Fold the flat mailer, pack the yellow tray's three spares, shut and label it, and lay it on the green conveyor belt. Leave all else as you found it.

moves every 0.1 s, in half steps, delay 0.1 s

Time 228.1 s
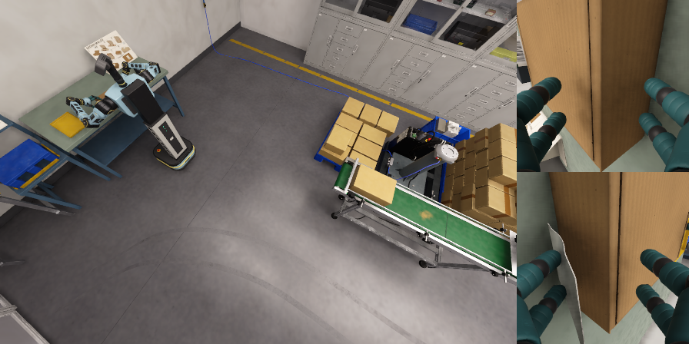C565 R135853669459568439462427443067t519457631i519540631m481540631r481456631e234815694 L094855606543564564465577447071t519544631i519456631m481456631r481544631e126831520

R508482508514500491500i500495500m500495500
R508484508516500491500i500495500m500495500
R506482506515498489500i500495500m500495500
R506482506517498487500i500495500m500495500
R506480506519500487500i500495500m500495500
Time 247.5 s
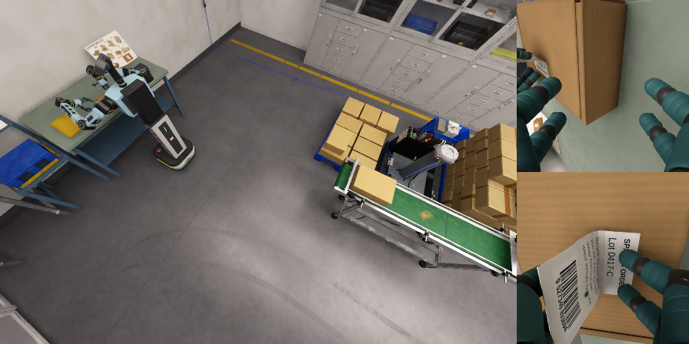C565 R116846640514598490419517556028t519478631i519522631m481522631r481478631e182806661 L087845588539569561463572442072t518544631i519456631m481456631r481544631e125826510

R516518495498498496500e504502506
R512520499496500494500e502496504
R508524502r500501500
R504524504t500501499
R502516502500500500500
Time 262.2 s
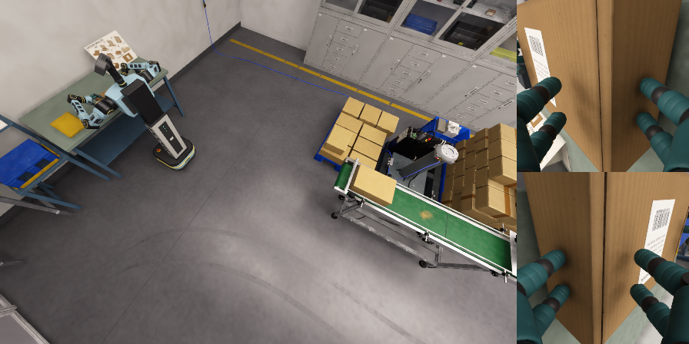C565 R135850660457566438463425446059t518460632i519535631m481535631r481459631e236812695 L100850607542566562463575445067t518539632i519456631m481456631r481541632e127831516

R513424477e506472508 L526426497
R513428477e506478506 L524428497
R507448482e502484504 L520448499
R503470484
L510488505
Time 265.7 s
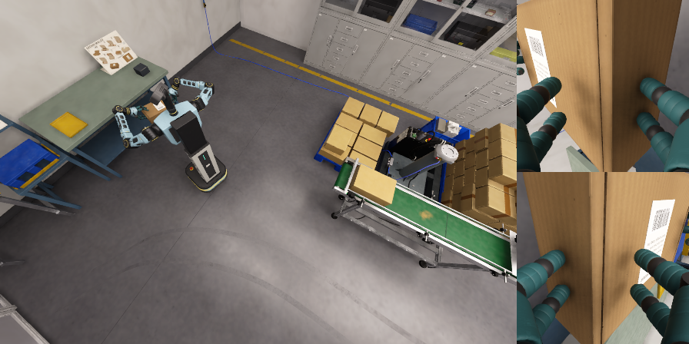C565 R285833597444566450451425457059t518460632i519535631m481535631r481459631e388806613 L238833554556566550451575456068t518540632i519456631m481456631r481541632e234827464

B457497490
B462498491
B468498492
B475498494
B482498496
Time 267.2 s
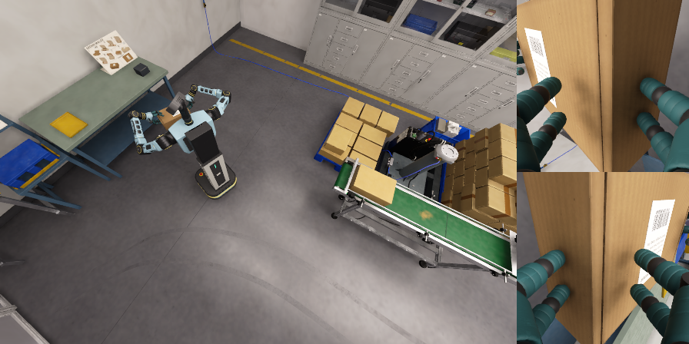C565 R327833580440566455447425461059t518460632i519535631m481535631r481459631e432806586 L277833541560566545448575460068t518540632i519456631m481456631r481541632e265827449

B454478480
B449476478
B445474477
B442472476
B439472475
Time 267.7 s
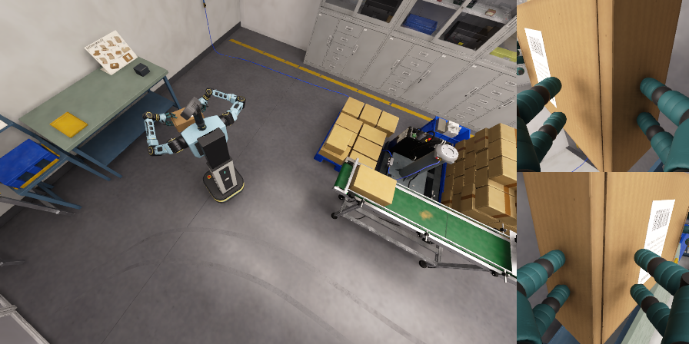C565 R363833571436566460444425465059t518460632i519535631m481535631r481459631e466806570 L310833536564566540445575464068t518540632i519456631m481456631r481542632e290827446

B437471473
B435470472
B434469472
B433469472
B433469472
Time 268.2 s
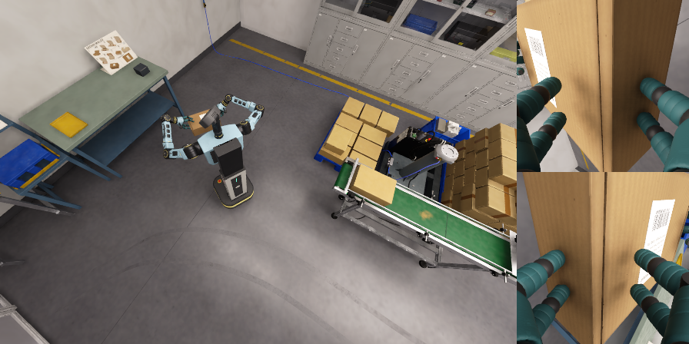C565 R407833556432566466441425471059t518460632i519535631m481535631r481459631e509806544 L351833527567566533441575470068t518540632i519456631m481456631r481542632e322827439

B433469472
B435469473
B437470473
B439472474
B441473475
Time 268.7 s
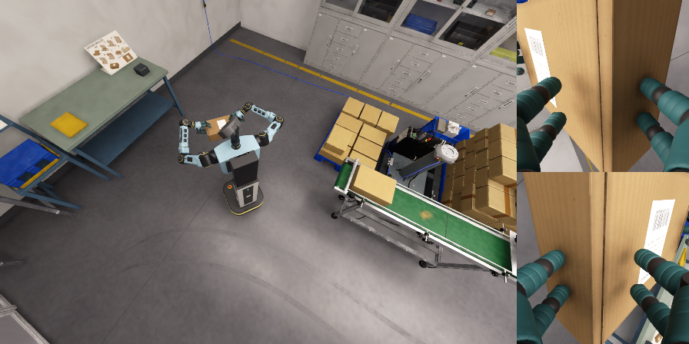C565 R451833536429566474439425477059t518460632i519535631m481535631r481459631e551806514 L392833512570566526439575476068t518540632i519456631m481456631r481542632e354827428

B444474477
B448476478
B453478480
B458480482
B463482484
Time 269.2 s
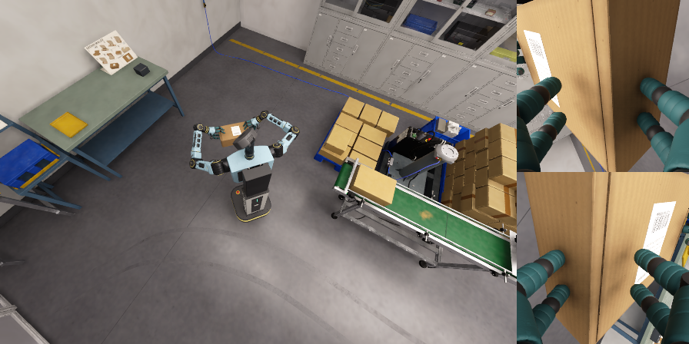C565 R484833516427566480437424482060t518460632i519535631m481535631r481459631e583806485 L424833498572566520437575481068t518540632i519456631m481456631r481542632e380827417

B468484486
B473487489
B479490492
B485493494
B491495496
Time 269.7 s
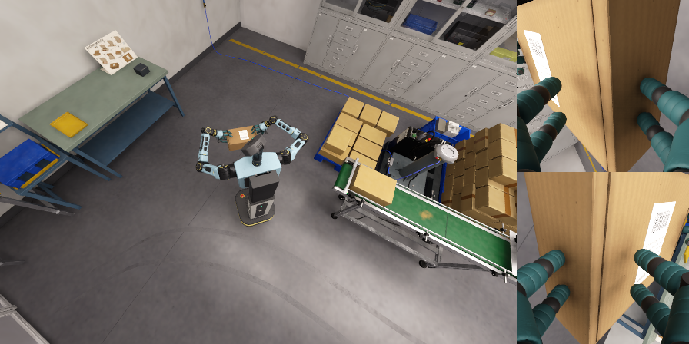C565 R501833504427566483436424485060t518460632i519535631m481535631r481459631e600806468 L440833489573566517436575484068t518540632i519456631m481456631r481542632e394827410

hold
hold
hold
hold
hold
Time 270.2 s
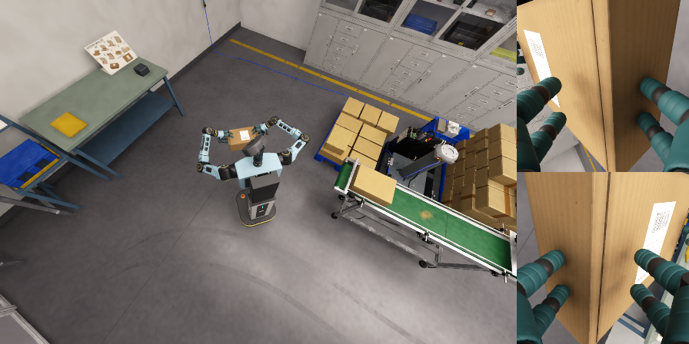C565 R503834504427566483436425485060t518460632i519535631m481535631r481459631e603806465 L441834489573566517436575484068t518540632i519456631m481456631r481542632e396827409

hold
hold
hold
hold
B497497498
B493492496
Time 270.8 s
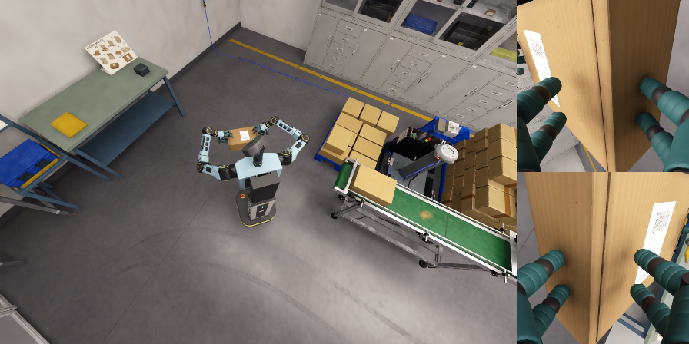C565 R503833504427566483436425485060t518460632i519535631m481535631r481459631e603806465 L441833488573566517436575485068t518540632i519456631m481456631r481542632e396827409

B489486493
B485481491
B480476488
B476471486
B472467483
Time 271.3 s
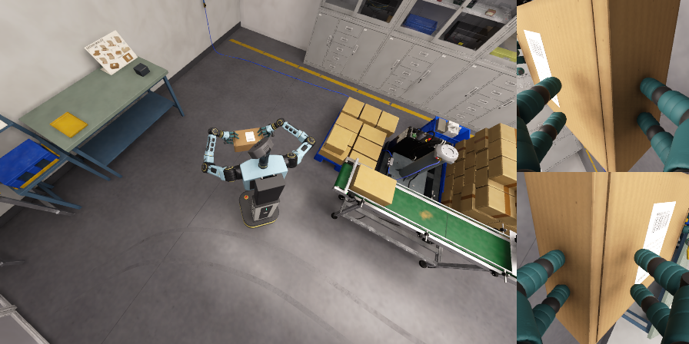C565 R515833500426566485435425487060t518460632i519535631m481535631r481459631e615806458 L454834486574566515436575486068t518540632i519456631m481456631r481542632e406827407

B469463481
B466459479
B463455478
B460452476
B458450475
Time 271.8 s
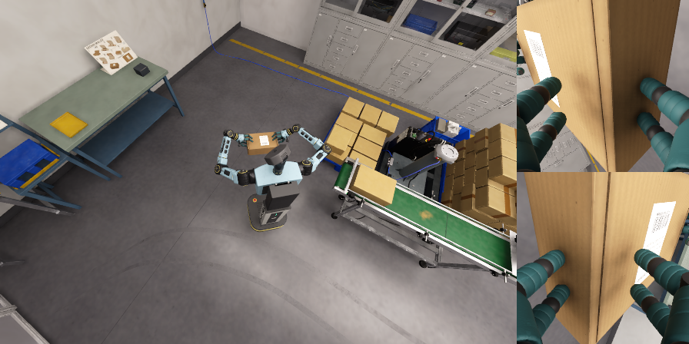C565 R553833486425566491435425492060t518460632i519535631m481535631r481459631e645806440 L490834478575566509435575492068t518540632i519456631m481456631r481542632e433827404

B456448473
B454446472
B453445472
B452444472
B452444472
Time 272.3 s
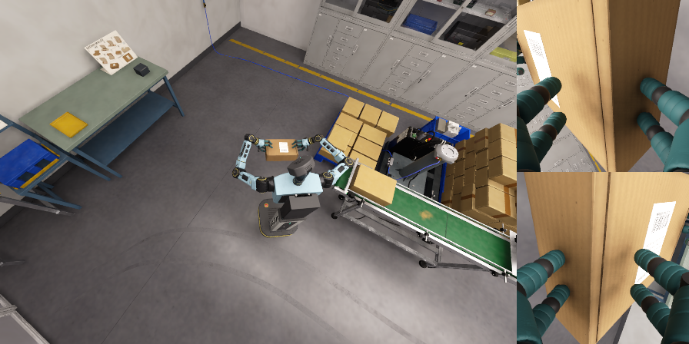C565 R598833465425566499434425499060t518460632i519535631m481535631r481459631e684806410 L534833463575566501434575498068t518540632i519456631m481456631r481542632e469827396

B452444472
B453445472
B454446472
B456448473
B458450474
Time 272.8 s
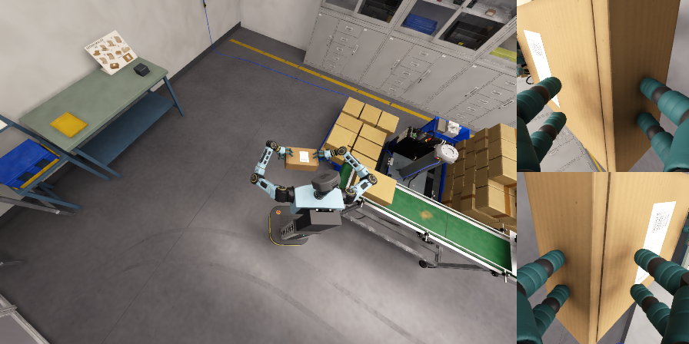C565 R641833439425566507435425506060t518460632i519535631m481535631r481459631e721806375 L578833443575566493434575505068t518540632i519456631m481456631r481542632e506827383

B460452476
B462455477
B465458479
B468462481
B472467483
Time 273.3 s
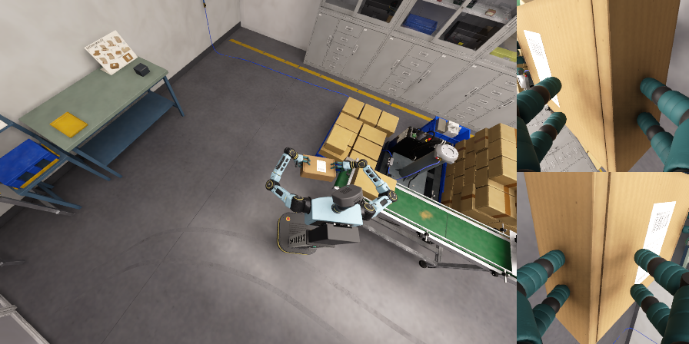C565 R675833414426566513435424511060t518460632i519535631m481535631r481459631e750806342 L613833424574566487435575511068t518540632i519456631m481456631r481542632e537827370

B476471485
B480475488
B484480491
B488486493
B493491495
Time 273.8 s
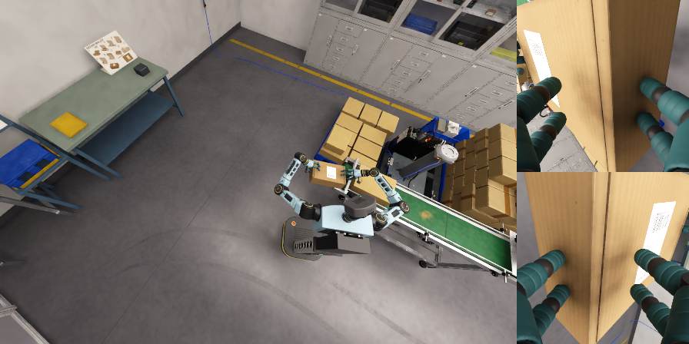C565 R693833399426566517436424515060t518460632i519535631m481535631r481459631e765806322 L631833412573566483435575514068t518540632i519456631m481456631r481542632e554827360

B497496498
B499496499
B498492498
B495486496
B493479494
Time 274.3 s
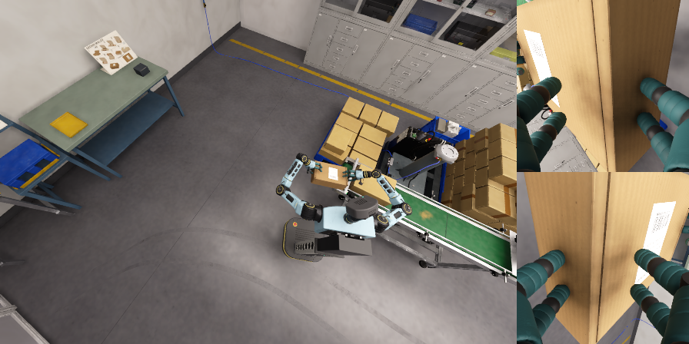C565 R696833396427566517436425515060t518460632i519535631m481535631r481459631e769806318 L634834410573566482436576514068t518540632i519456631m481456631r481542632e558827359

B492472493
B490466491
B488461490
B486455488
B485450487
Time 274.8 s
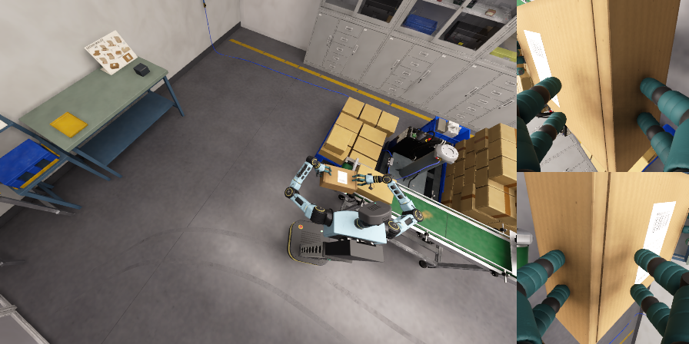C565 R716833386427566520437425517060t518460632i519535631m481535631r481459631e785806306 L655834402573566480436575516068t518540632i519456631m481456631r481542632e575827353

B483446486
B482442485
B481439483
B480436482
B479433482
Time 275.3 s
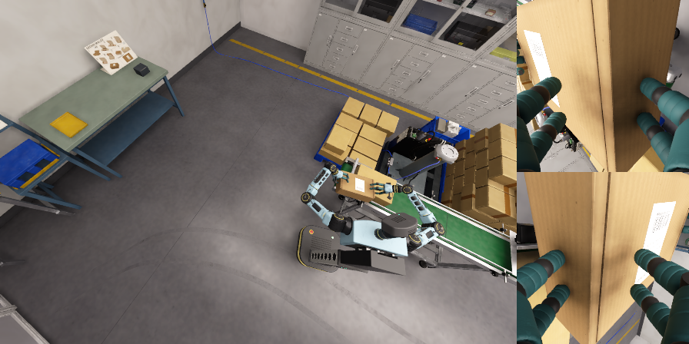C565 R751833367429566524438425521060t518460632i519535631m481535631r481459631e813806285 L690833386571566476437575520068t518540632i519456631m481456631r481542632e606827343

B478431482
B478430482
B478430481
B478430481
B478430481
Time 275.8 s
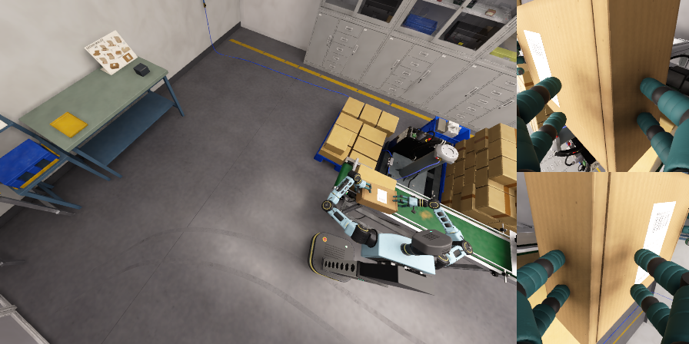C565 R791833341430566529439425525060t518460632i519535631m481535631r481459631e847806255 L732833364570566471439575524068t518540632i519456631m481456631r481542632e644827327

B479431482
B479433482
L508498494 B480436483
B481439484
B482443485
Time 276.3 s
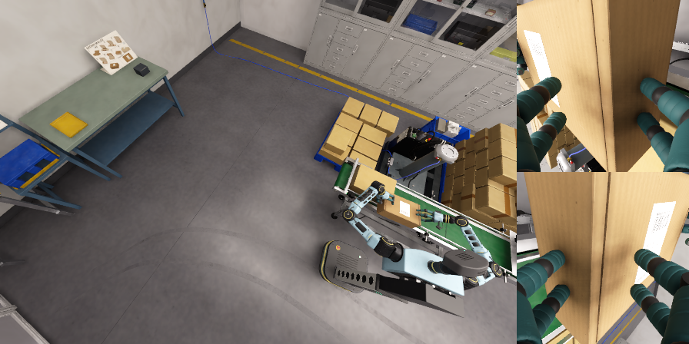C565 R828833313432566533441424529060t518460632i519535631m481535631r481459631e878806223 L771833340567566467441575529068t518540632i519456631m481456631r481542632e681827310

B483446486
B485451487
B487456488
B488461489
B490466491
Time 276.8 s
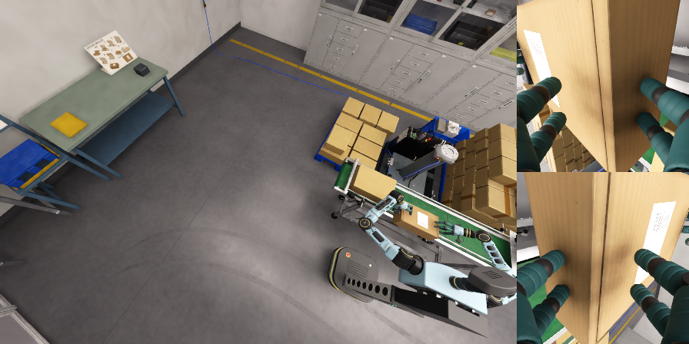C565 R854833292434566537443424532060t518460632i519535631m481535631r481459631e901806198 L798833321566566463442575531068t518540632i519456631m481456631r481542632e709827294

B492473493
B494479494
B495485496
B497492498
B500496500
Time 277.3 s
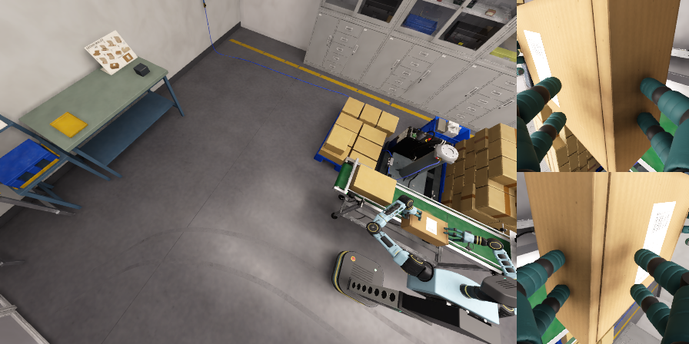C565 R866833281435566538444424533060t518460632i519535631m481535631r481459631e912806185 L811833312565566462443575533068t518540632i519456631m481456631r481542632e722827286

B504492500
B509483500
B514473500
B518463500
B522455499
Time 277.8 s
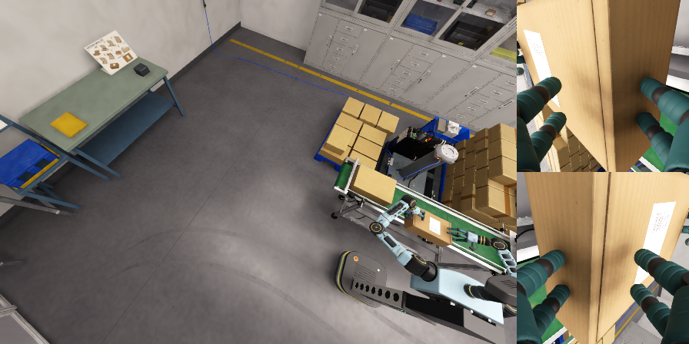C565 R872833282435566538443425533060t518460632i519535631m481535631r481459631e919806185 L817834313565565462443576533068t518540632i519456631m481456631r481542632e730827286

B525449499
B528445500
B530441500
B530439500
B530440499
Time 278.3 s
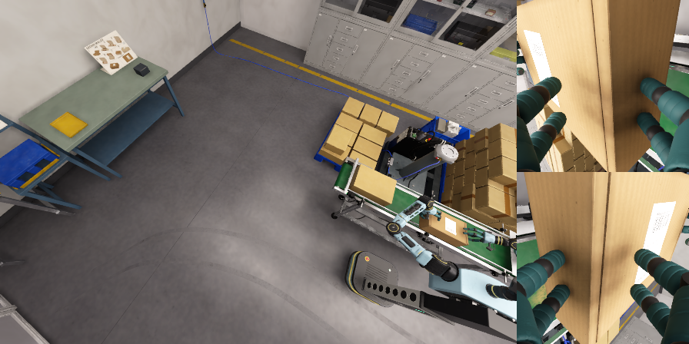C565 R907833281435566538443425533060t518460632i519535631m481535631r481459631e950806184 L852834312565566462443575533068t518540632i519456631m481456631r481542632e761827286

B529442499
B527445499
B525450500
B522457500
B517465500
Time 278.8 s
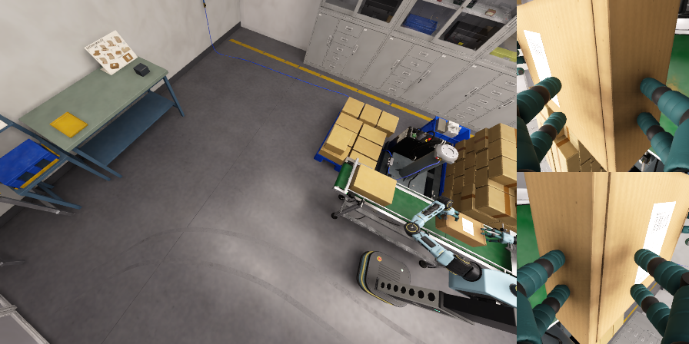C565 R941833281435565538444424533060t518460632i519535631m481535631r481459631e984806184 L886833312565566462443575533068t518540632i519456631m481456631r481542632e795827286

B513474500
B508483500
hold
hold
hold
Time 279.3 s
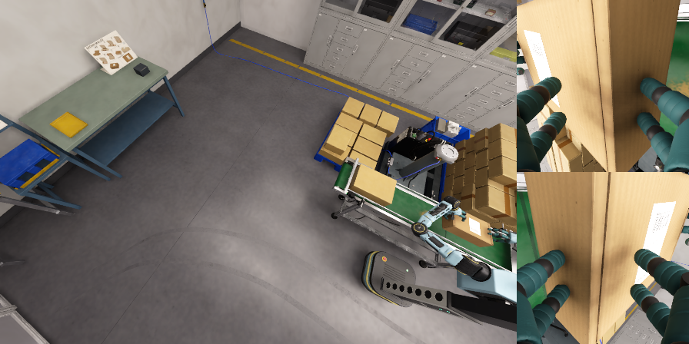C565 R952833280435566538444424533060t518460632i519535631m481535631r481459631e998806184 L897833312565566462443575533068t518540632i519456631m481456631r481542632e808827285

hold
hold
hold
hold
hold
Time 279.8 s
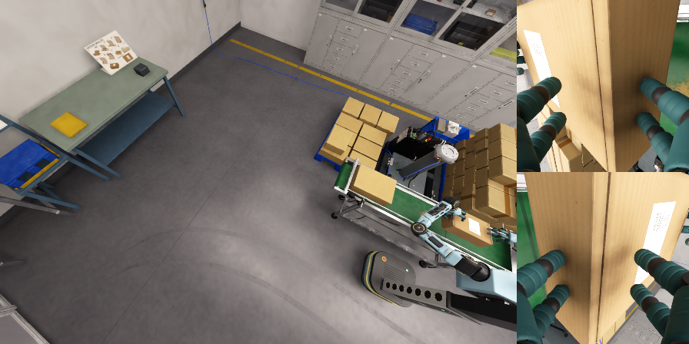C565 R952833280435566538444425534060t518460632i519535631m481535631r481459631e998806184 L897834312565566462443575533068t518540632i519456631m481456631r481542632e808827286

hold
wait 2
R488502503 L508502492
R488512503e498520504 L508512492e506520498
R488524503e498532504 L508524492e506534498
R488528501e498538504 L508530492e506538500
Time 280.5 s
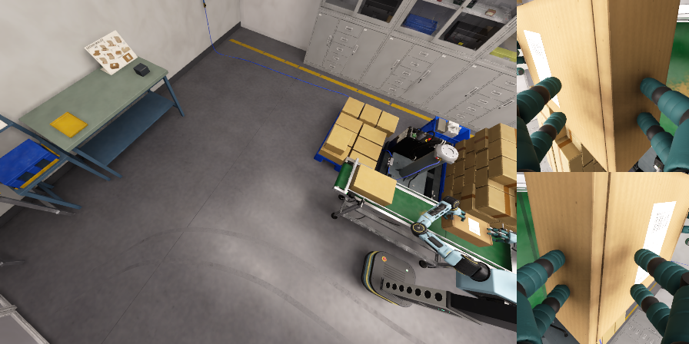C565 R951834280435566538443425533060t518460632i519535631m481535631r481459631e998806184 L896834312565566462443575533068t518540632i519456631m481456631r481542632e808828285

R488520503e498530504 Le506530500
L508508492
L508500492
hold
hold
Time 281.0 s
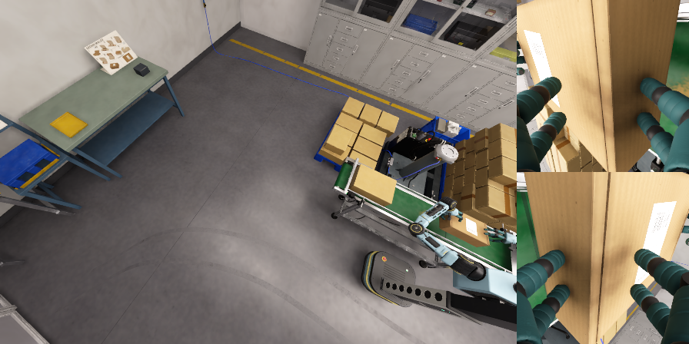C565 R951838281435566538444425534060t518460632i519535631m481535631r481459631e998811184 L896838312565566462443575533068t518540632i519456631m481456631r481542632e808833286

R501522522 L521524513
R514546543 L532548534
R523566563 L543568550
R527574569 L547574556
R527574567 L545574556
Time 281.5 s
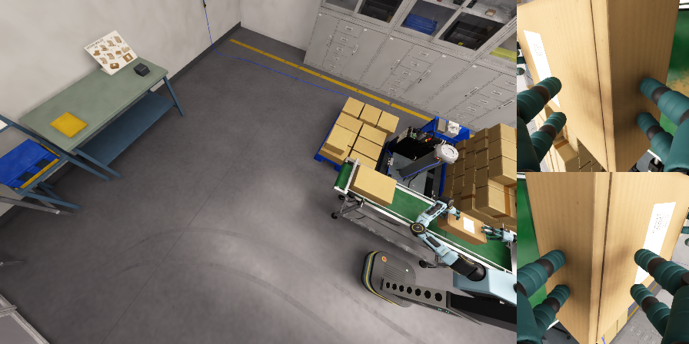C565 R955844286435566538444424533059t518460632i519535631m481535631r481460631e996814188 L900845317565565461443576533068t518540632i519456631m481456631r481542632e813833286

R523574563 L543574552
R519576553 L538576542
R512580543 L532580530
R503582528e474526539 L523584517
R495582516e475528529 L516582505
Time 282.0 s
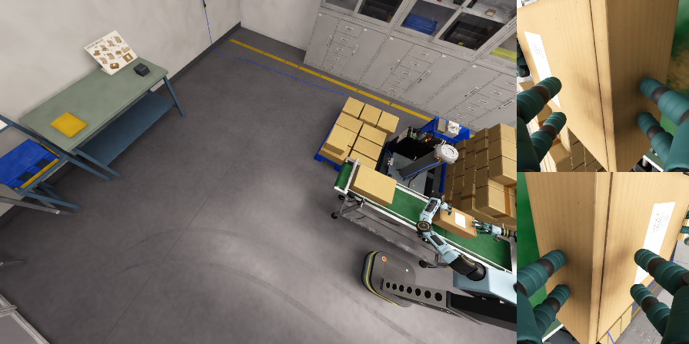C565 R962861298434565538444424533059t518460632i519535631m481535631r481460631e991821200 L906861329565565461444576533068t518540632i519456631m481456631r481542632e826832288

R490576508 L512578495500498496500
R488568503502500502500 L510568492
R488552503 L510552492
R488540503 L510538492
R488528503 L510528492
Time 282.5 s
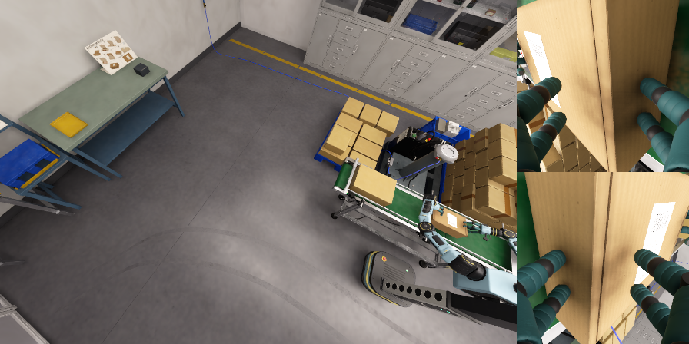C565 R963877300434566538443425533059t518460632i519535631m481535631r481460631e987826204 L907877331565565461444576533068t518540632i519456631m481456631r481542632e831834287

R486524503 L508526492
R486524503 L508524492
R486524505r500507500 L510524492
R488518505 L510518492
R486514507
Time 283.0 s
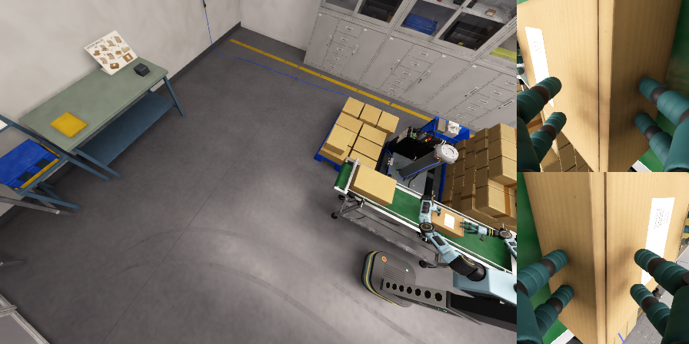C565 R963882299435566538443425533056t518463632i519535631m481535631r481465631e985828205 L907883331565565462443576533066t519538632i519456631m481456631r481539631e833834287

hold
hold
hold
R488506505t500504500 L510506492t500495500
R492504500t500501500r500501500 L504504494t500499500r500499500
R500500494t500499500i500501500m500501500r500499500 L494498498t500501500i500499500m500499500r500501500
